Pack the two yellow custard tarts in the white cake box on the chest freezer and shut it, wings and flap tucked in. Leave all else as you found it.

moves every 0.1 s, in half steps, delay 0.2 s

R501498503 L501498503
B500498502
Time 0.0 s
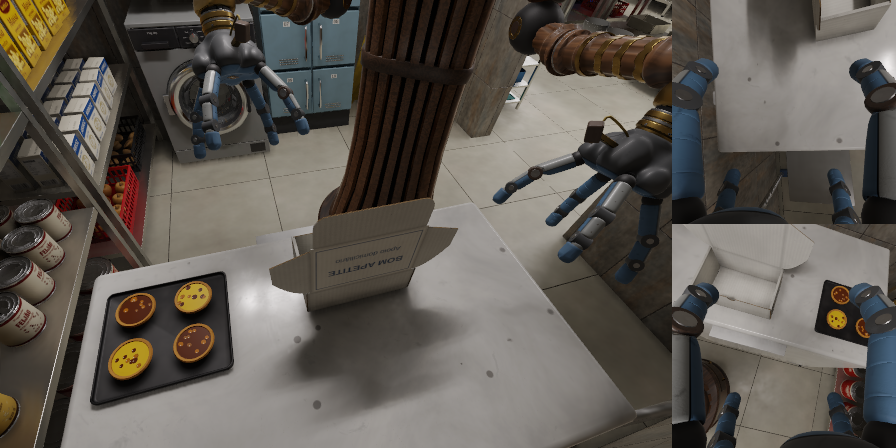C550 R464594378524577441407535508195t500390679i609500679m500609679r391500679e501567504 L600604335459586470423485562196t500610679i610500679m500390679r390500679e619566457

B501491506
B502482513
B503474520
B504466525
B506458530
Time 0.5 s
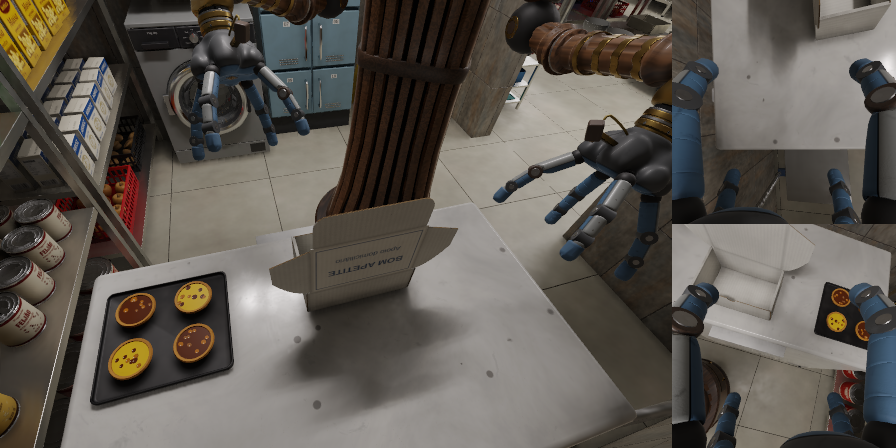C550 R462593375526578443406535504195t500390679i609500679m500609679r391500679e494567503 L600604338461586468420485558196t500610679i610500679m500390679r390500679e614566461

R496500503 L496498503 B507452535
B507447540
B508442543
B509439546
B510437548
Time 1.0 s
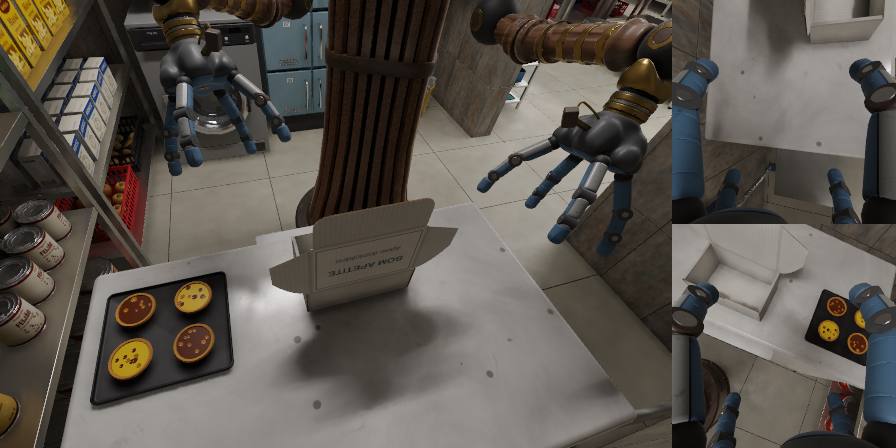C550 R454593364534577447407535490195t500390679i609500679m500609679r391500679e468567496 L596604349466586463413485546196t500610679i610500679m500390679r390500679e593566471

B510435549
B510435548
B509436548
B509438546
B508441544
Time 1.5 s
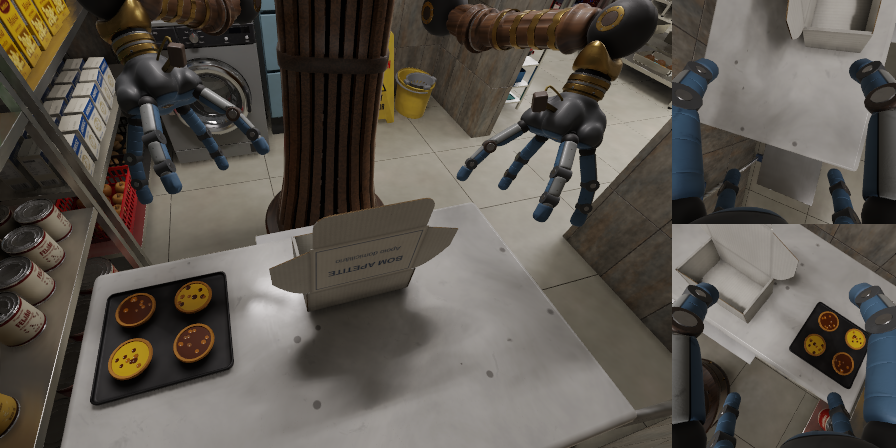C550 R447594350544577454410535473195t500390679i609500679m500609679r391500679e437567482 L589604361473586457405485529196t500610679i610500679m500390679r390500679e564566480

B508446540
B507452536
B506458532
B504465527
B503473520
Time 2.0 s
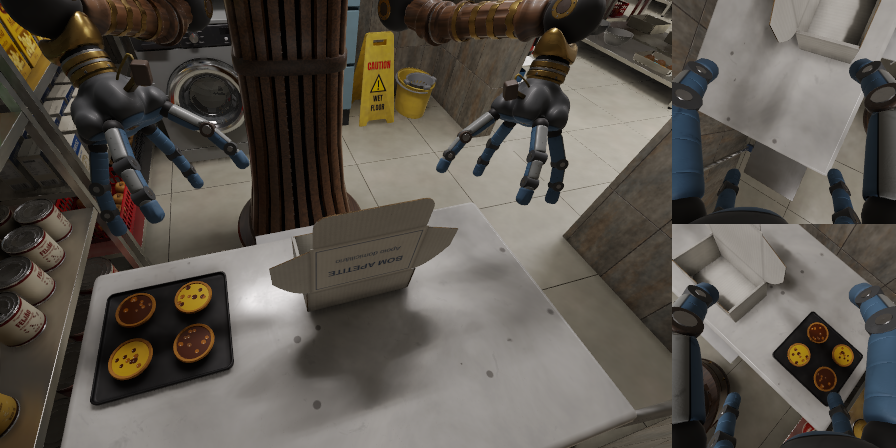C550 R443594339550577461415535462195t500390679i609500679m500609679r391500679e414567467 L582604368479586454402485516196t500610679i610500679m500390679r390500679e540566484

B502481514
B501490508
hold
hold
hold
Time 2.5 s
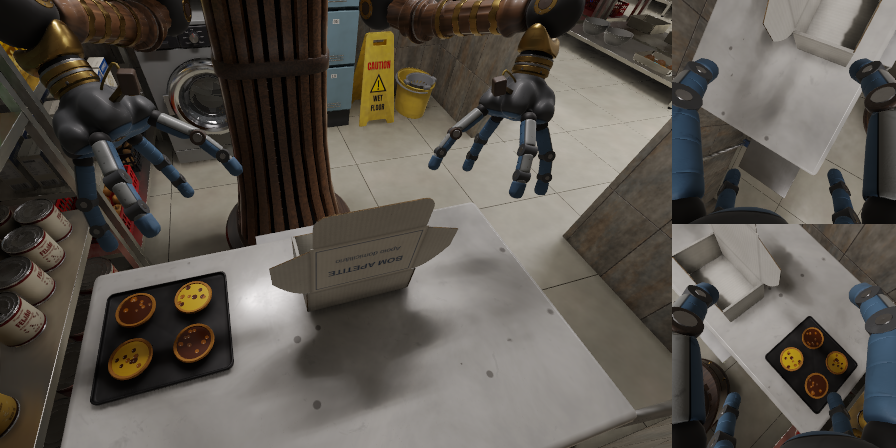C550 R442594335551577463416535458195t500390679i609500679m500609679r391500679e407567462 L580604371482586453402485512196t500610679i610500679m500390679r390500679e532566485

hold
hold
hold
R496512495500494509500t500505500i495500500m500495500r505500500 L498496495499498502500t500495500i495500500m500505500r505500500
R496524491501486519500t500510500i490500500m500490500r510500500 L500496488498494504500t500489500i489500500m500511500r511500500
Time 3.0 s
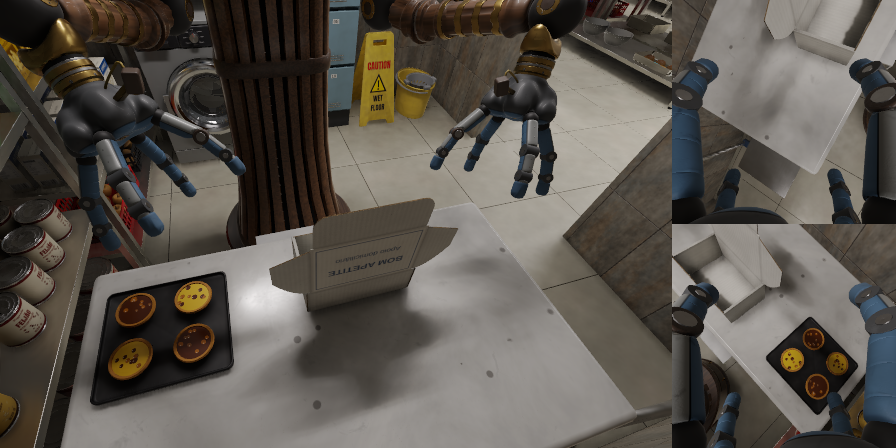C550 R442594335551578463416534457195t500391679i609500679m500609679r391500679e407567462 L581604371481586453402485512196t500610679i610500679m500390679r390500679e532566485

R497528489504482523500t500511500i489500500m500489500r511500500 L501496482497494505500t500489500i488500500m500512500r512500500
R497530489504482523500t500509500i489500500m500489500r511500500 L501496478497492505500t500491500i489500500m500511500r511500500
R496530486503482524500t500506500i489500500m500489500r511500500 L502494476494490506500t500494500i489500500m500511500r511500500
R495532488503482524500t500505500i489500500m500489500r511500500 L500494475494490506500t500495500i489500500m500511500r511500500
R495530488504482523500t500506500i489500500m500489500r511500500 L499494472495490509500t500494500i489500500m500511500r511500500
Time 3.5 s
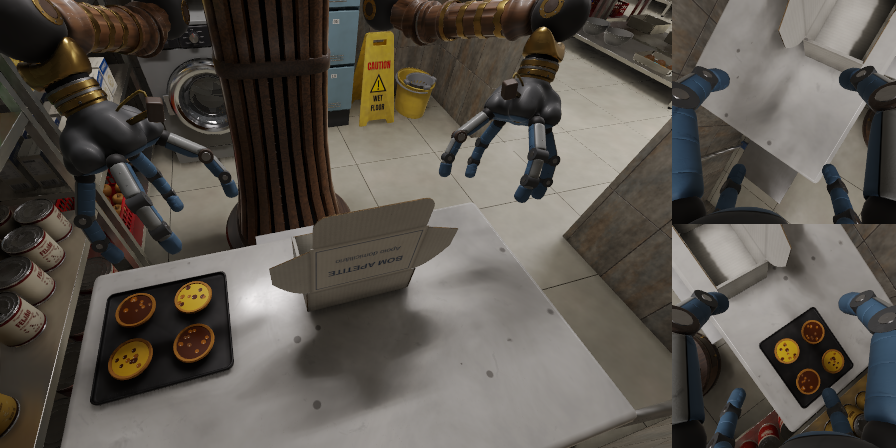C550 R441602332540587472419519445168t500405679i593500679m500593679r407500679e408566453 L581603365481584449402481506168t500595679i593500679m500407679r407500679e533566482

R494530490505482521500t500507500i489500500m500489500r511500500 L498492470495490509500t500493500i489500500m500511500r511500500
R495530488506480522500t500508500i489500500m500489500r511500500 L499492468493488508500t500492500i489500500m500511500r511500500
R495532488506480522500t500508500i489500500m500489500r511500500 L499492468493488508500t500492500i488500500m500512500r512500500
R496532486507480520500t500509500i489500500m500489500r511500500 L499494468494490511500t500491500i488500500m500512500r512500500
R495530488507480520500t500509500i489500500m500489500r511500500 L500494470494490511500t500491500i488500500m500512500r512500500
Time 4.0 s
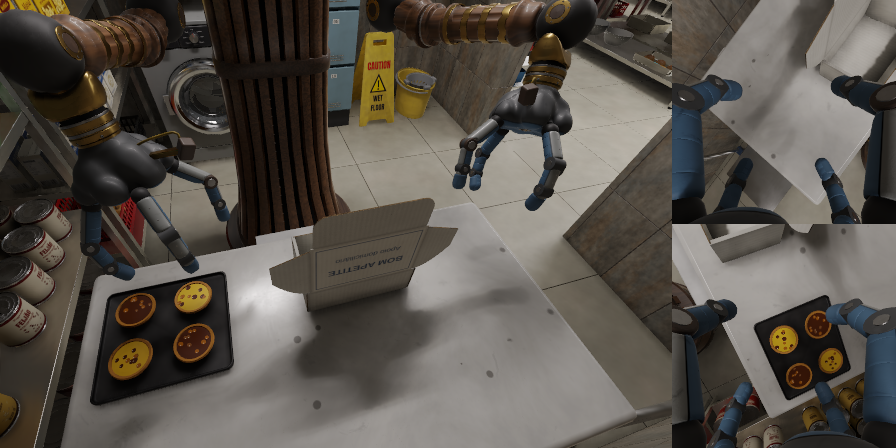C550 R439613328524596484429506430137t500418679i574500679m500574679r426500679e409565442 L581602355479580443404472496136t500582679i573500679m500427679r427500679e535565478

R495530488507480520500t500509500i488500500m500488500r512500500 L501494473495490509500t500491500i488500500m500512500r512500500
R495532488507480520500t500509500i488500500m500488500r512500500 L500492475496492507500t500491500i488500500m500512500r512500500
R495530488508480518500t500510500i489500500m500489500r511500500 L500494479497492505500t500490500i488500500m500512500r512500500
R495530488509480516500t500511500i494500500m500494500r506500500 L499496481497494505500t500488500i489500500m500511500r511500500
R495528488509482516500t500512500i496500500m500496500r504500500 L500494484495494504500t500488500i494500500m500506500r506500500
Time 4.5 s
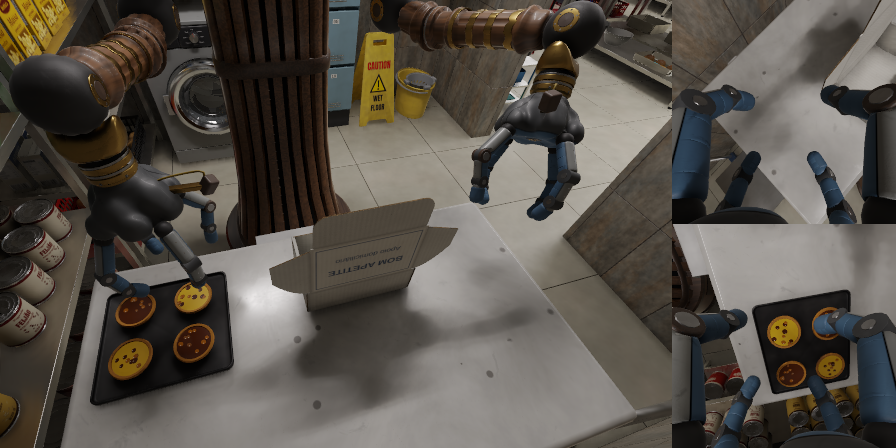C550 R438622324508600495444500417104t500433679i557500679m500557679r443500679e410561431 L581601347478576439407464489103t500567679i555500679m500445679r445500679e537564475

R497524489508484514500t500502499i495500499m500495499r505500499 L500494488495496504500t500488500i496500500m500504500r504500500
R497514496505490507500t500509498i484500496m500484496r516500496 L497498496t500497499i496500499m500504499r504500499
R499502502501496503500t500505500i501500500m500500499r500500499 Lt500491497i484500495m500516495r516500495
Rt500509499i493500498m500493498r507500498 Lt500495500i500500499m500500499r500500499
Rt500500501i508500502m500508502r492500502 L498496504500498500500t500497501i504500501m500496501r496500501
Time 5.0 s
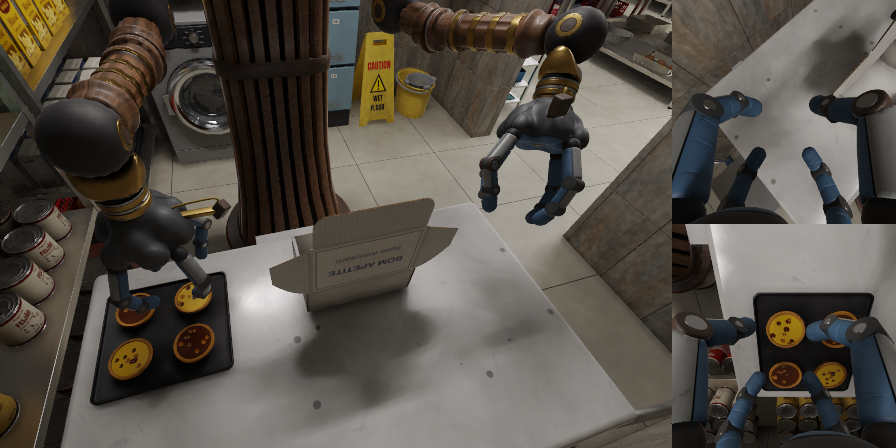C550 R437627322500600501453501412082t500445678i547500677m500547677r453500677e412559424 L581600344477574437409462488080t500554678i545500678m500455678r455500678e538564473

Lt500499501
hold
hold
Ri501500500
hold
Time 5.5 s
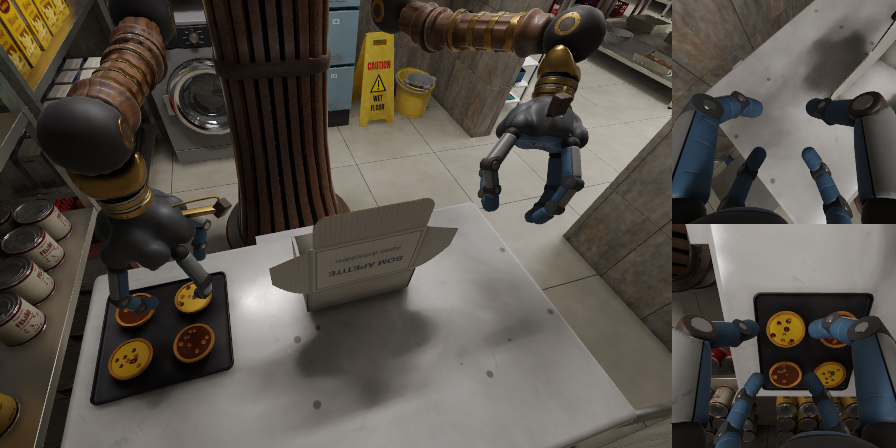C550 R437626323500600500453500412089t500445679i554500679m500554679r446500679e412559424 L581600345478574437409462487079t500550679i549500678m500451678r451500678e538564474

L500496504
hold
hold
hold
R505518503t500502499i497500499m500498499r502500499
R509538500t500505499i493500499m500494499r506500499
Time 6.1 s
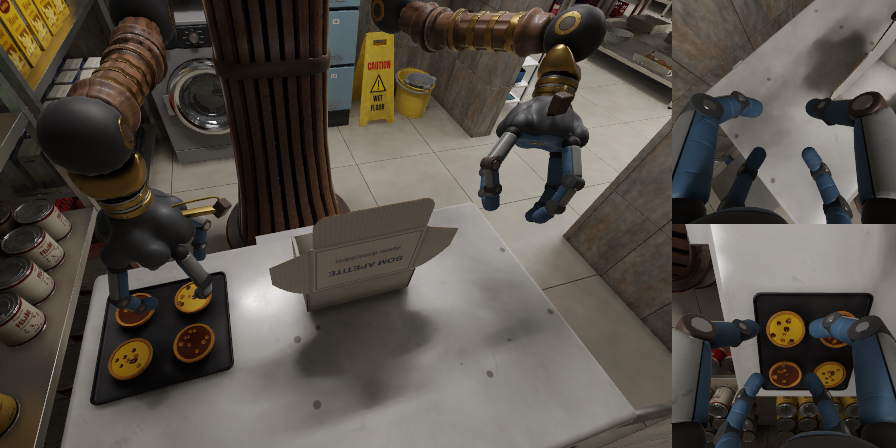C550 R437626323500600500453500412089t500445679i555500679m500554679r446500679e412559424 L582600345478574437409462487079t500550679i549500678m500451678r451500678e538564474

R508548502t500505500i496500500m500496500r504500500
R504546500t500502500i496500500m500496500r504500500
R501542503i499500501m500499501r501500501
R499534502t500501500i499500500m500499500r501500500
R498530504t500504500i494500499m500495499r505500499
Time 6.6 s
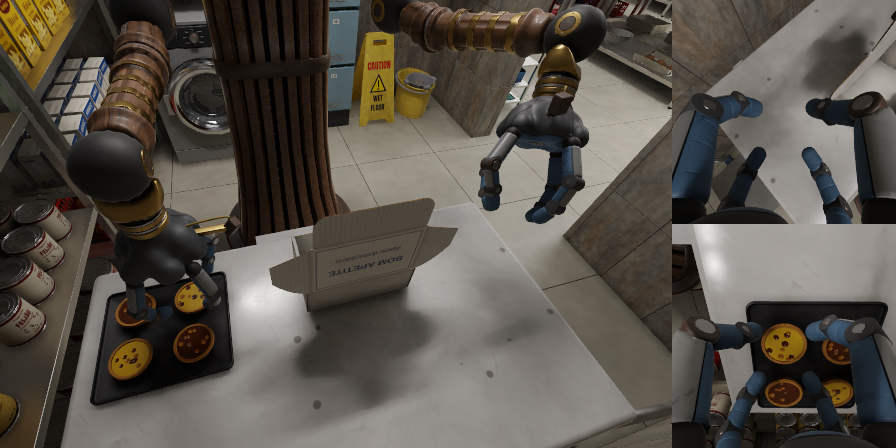C550 R439638322500600501452500412080t500450678i549500679m500549679r451500679e413558423 L582600345478574437409462487079t500550679i549500678m500451678r451500678e538564474

R498524504t500503500i498500500m500498500r502500500
R498514504i495500499m500496499r504500499
Ri501500501m500501501r499500501
R499498502i502500500
Rt500502501i498500501m500499501r501500501
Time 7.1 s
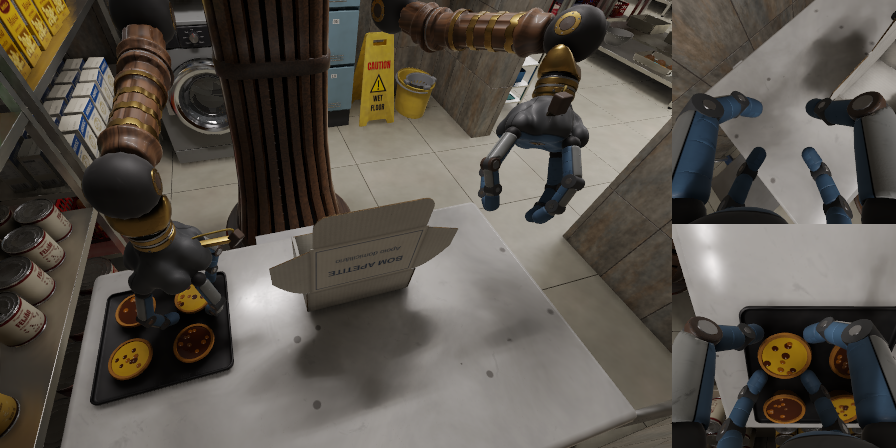C550 R439644322500600500453500412074t500453678i546500679m500547679r453500679e413558423 L582600345478574437409462487079t500550679i549500678m500451678r451500678e537564474

Rt500507500i492500500m500492500r508500500
Rt500512500i489500500m500488500r512500500
Rt500503499i496500498m500495498r505500498
Rt500503498i494500497m500495497r506500497
Rm500495497
Rt500503499m500496499r505500499
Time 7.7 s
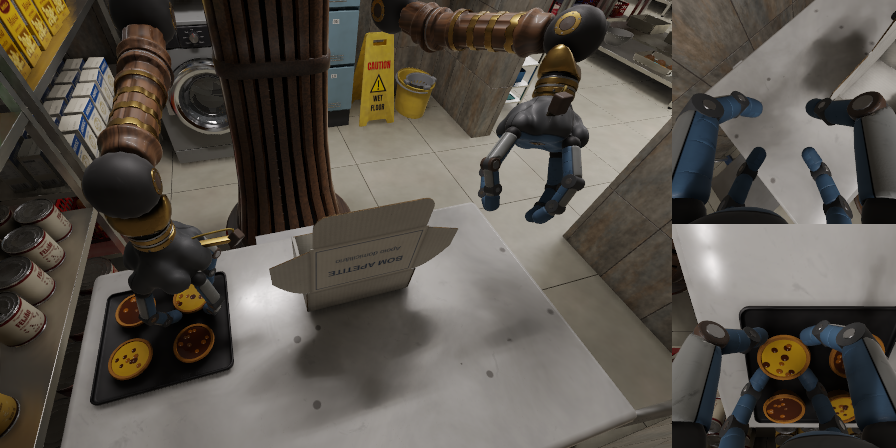C550 R439644323500600500453500412061t500459678i540500678m500540678r460500678e413558423 L582600345478574437409462487079t500550679i549500678m500451678r451500678e538564474

Ri495500499
hold
R499494502i496500499
R499480502
R499462502
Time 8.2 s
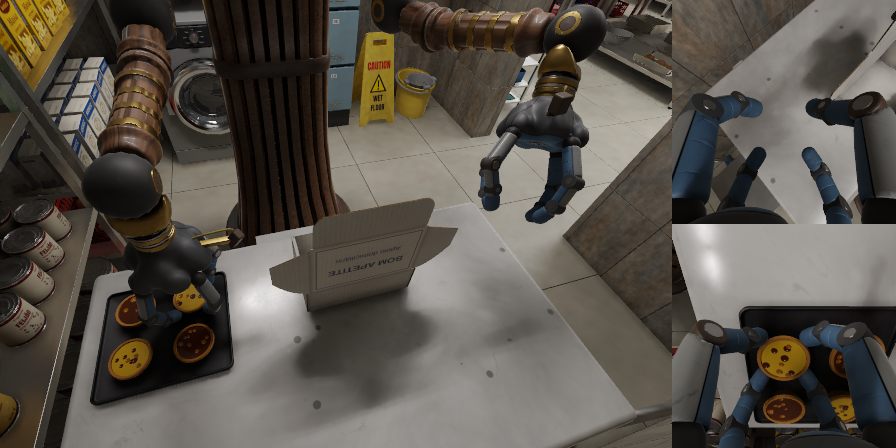C550 R439644322500600500453500412061t500459678i540500678m500540678r460500679e413558423 L582600345478574437409462487079t500550679i549500678m500451678r451500678e538564474

R501444503
R504430505500502500500
R519424515
R536430529
R560450544
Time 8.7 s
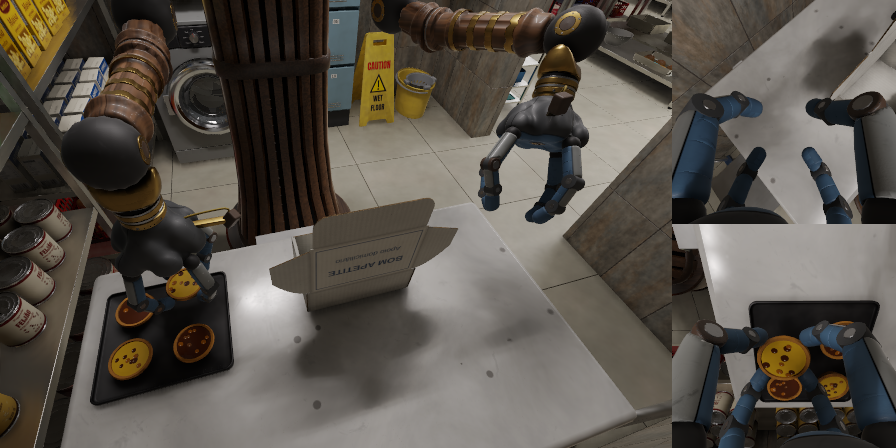C550 R442626324500600499452500412061t500459678i540500678m500540678r460500679e413559425 L581600345478574437409462487079t500550679i549500678m500451678r451500678e538564474

R578470554
R587482554
R591488550
R593492542
R596494537501500498500
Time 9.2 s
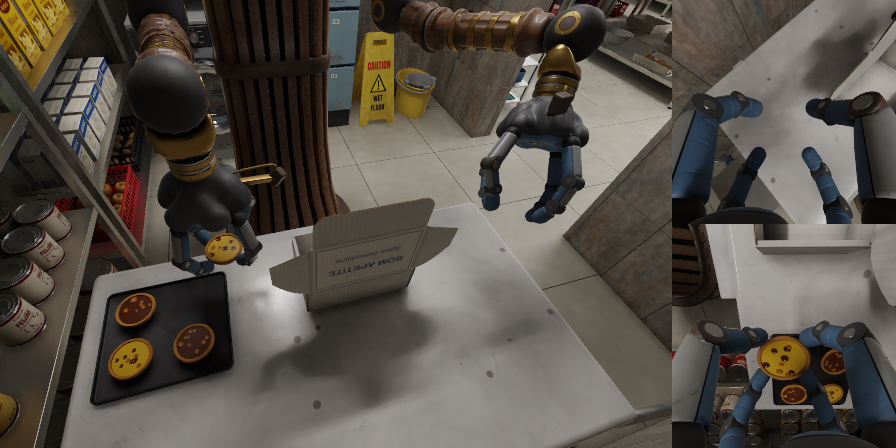C550 R464620338500600500452500412061t500459678i539500678m500540678r460500679e417561431 L582600345478574437409462487079t500550679i549500678m500451678r451500678e538564474

R597498531
R598500524502500496500
R600500521
R600500521
R600502518500498496500e536480467
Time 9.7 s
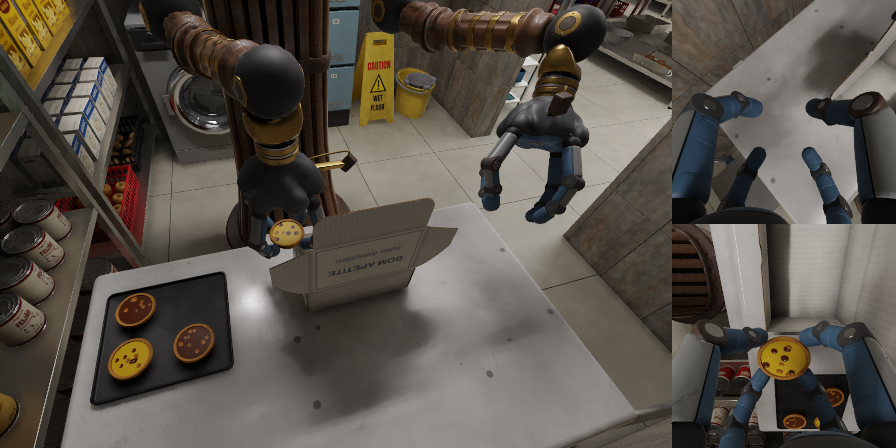C550 R492620345500600501452501413061t500459678i539500678m500540678r460500679e426558427 L582600345478574437409462487079t500550679i549500678m500451678r451500678e538564474

R597502519e539476467
R589500517500500496500
R580500517
R562500511
R545500509i497499499
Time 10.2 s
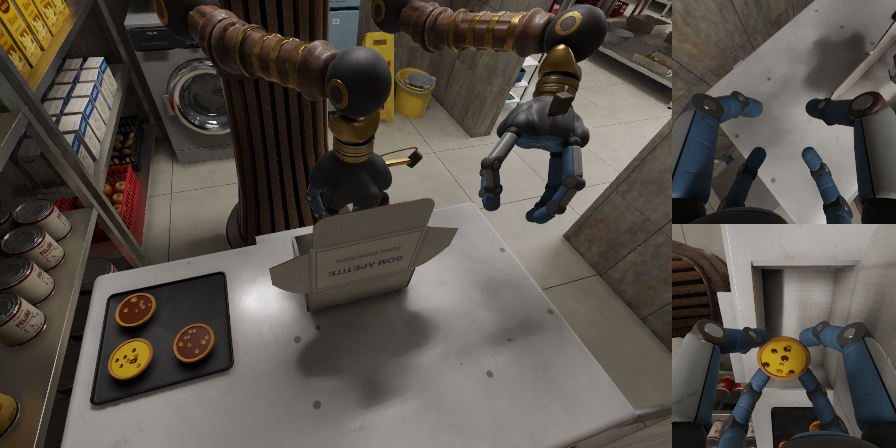C550 R515621349502600501452502412061t500460678i539500678m500540678r460500679e437552419 L582600345478574437409462487079t500550679i549500678m500451678r451500678e537564474

R522498505
R504496502499500497500
R496498503
hold
hold
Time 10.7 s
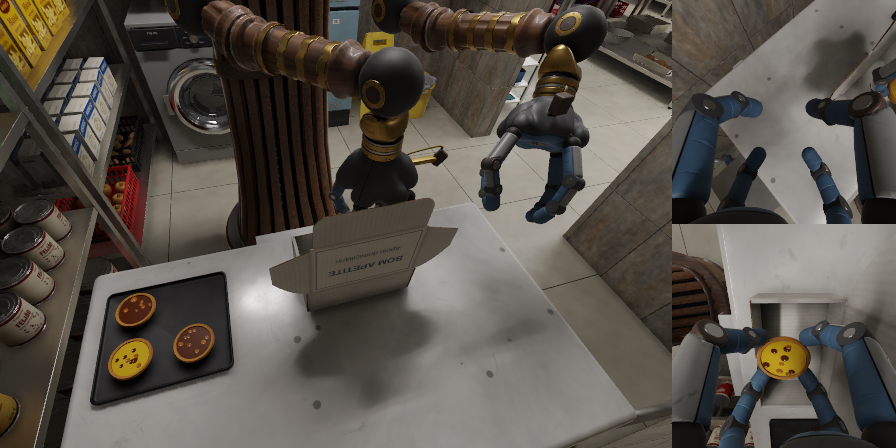C550 R522621350503600501452502412061t500460678i539500678m500540678r460500679e441550418 L582600345478574437409462487079t500550679i549500678m500451678r451500678e537564474

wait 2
R496496500
Ri497500499
Rr503499498
R496498503
hold
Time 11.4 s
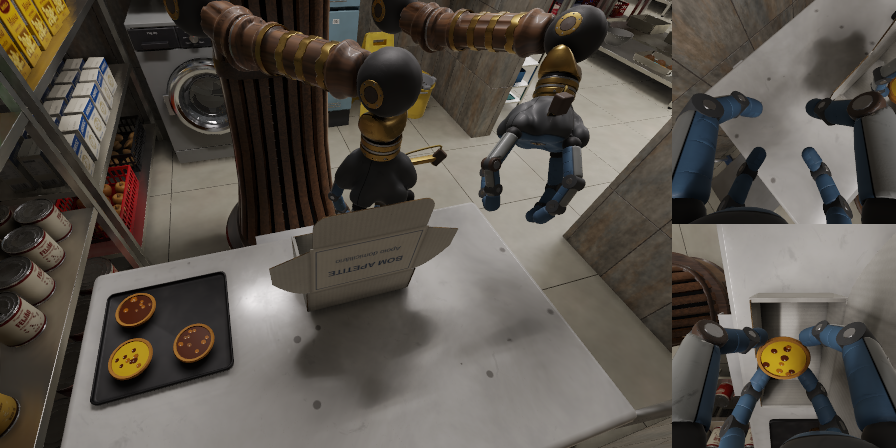C550 R522621350503600501452502412060t500460678i539500678m500540678r461500678e441550418 L582600345478574437409461487079t500550679i549500678m500451678r451500678e537564474

R498508495r503500499
R502528483
R504544480
R502550483t500503499
R500552491
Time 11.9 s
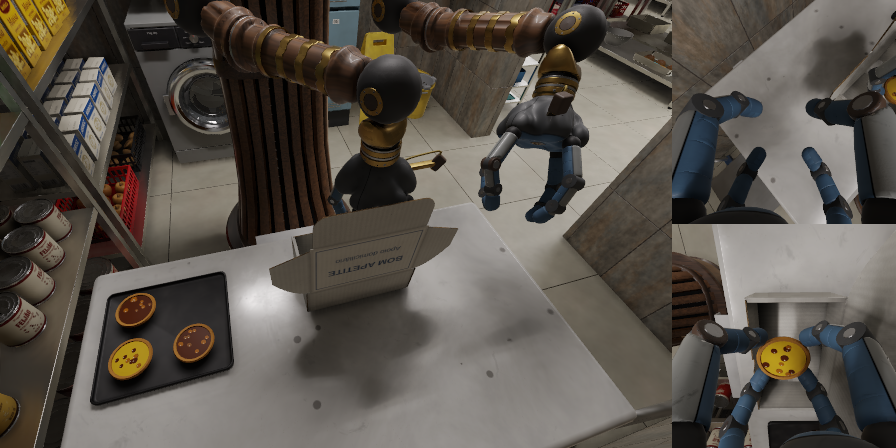C550 R522625347503600501452502412060t500460678i539500678m500540678r461500678e443548415 L582600345478574437409462487079t500550679i549500678m500451678r451500678e537564474

R498554499499498497500
R497546501
R498536499
R498528499i496500499
R497524501
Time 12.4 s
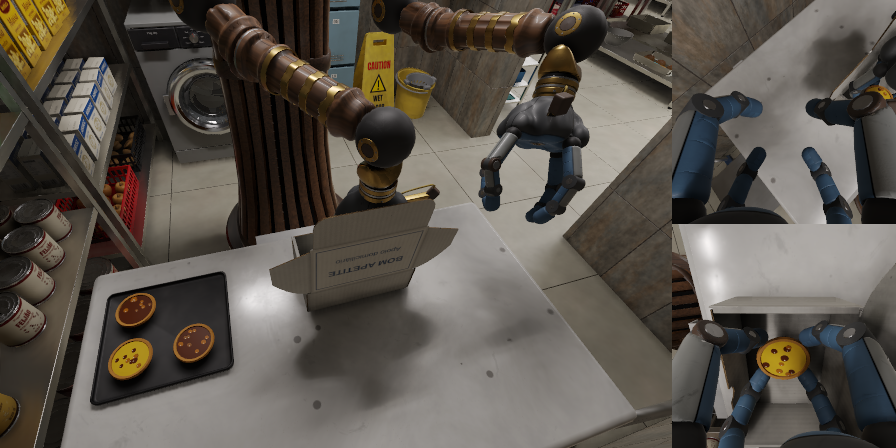C550 R523641345503600501453503412060t500460678i539500678m500540678r461500678e446546413 L582600345478574437409462487079t500550679i549500678m500451678r451500678e537564474

R498514504t500501500i498500500m500498500r502500500
R498504504t500499500i501500500m501500500r501500500
Ri501500500m500501500r499500500
Rt500498500i502500500m500502500r498500500
Rt500498500i502500500m500503500r497500500
